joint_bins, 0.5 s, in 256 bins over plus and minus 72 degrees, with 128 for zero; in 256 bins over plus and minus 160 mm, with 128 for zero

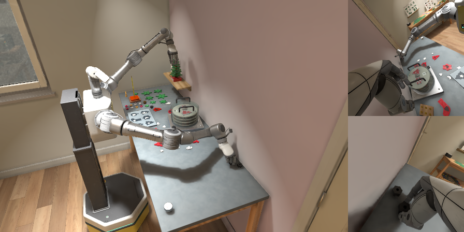R joints 69 52 -80 62 54 -84 128, 791 -513 821, 19 -2 -98, -6 -100 1, 11, tips 16 32 134, 16 70 135, 7 48 68, -11 47 60. L joints 104 57 -55 48 124 -108 -54, 687 305 1258, 1 0 -100, -4 100 0, 38, tips 14 -24 134, 25 -78 136, 7 -78 136, -11 -78 131. Torso joints 632. Base. Camera 103 -1409 1845, 27 81 -52, 94 -34 -3

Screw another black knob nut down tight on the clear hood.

130 130 129 131 129 126 125 0 129 128 128 128 127 127 128 128 128 128 128 128 128 128 128 128 128 128 128 93 128 128 128 128 128 128 128 128 128 128 128 128 128 128 128 128
